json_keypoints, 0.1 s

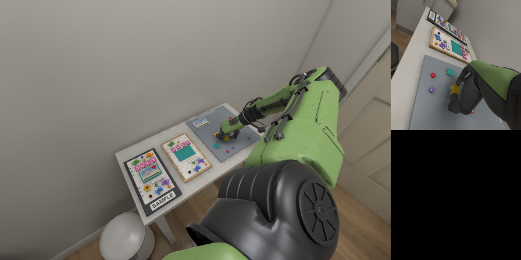R 305 -563 14, 10 -7 -99, 71 70 3, 13, tips 18 27 107, 18 65 108, 7 44 64, -10 42 57. Base. Head -51 48. Camera 99 -62 660, 42 -52 -75, -78 -63 0
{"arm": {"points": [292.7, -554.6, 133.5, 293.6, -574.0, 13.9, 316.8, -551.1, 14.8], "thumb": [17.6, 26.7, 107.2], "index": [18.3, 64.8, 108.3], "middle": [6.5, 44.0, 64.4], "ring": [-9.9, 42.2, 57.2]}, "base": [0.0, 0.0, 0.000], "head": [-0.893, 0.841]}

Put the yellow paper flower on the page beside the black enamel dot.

{"arm": {"points": [296.1, -549.5, 136.4, 301.0, -562.1, 16.7, 315.1, -547.9, 17.5], "thumb": [17.6, 30.7, 105.2], "index": [18.7, 59.8, 106.1], "middle": [6.5, 45.0, 64.0], "ring": [-9.8, 42.2, 56.8]}, "base": [0.2, 0.0, 0.000], "head": [-0.891, 0.841]}
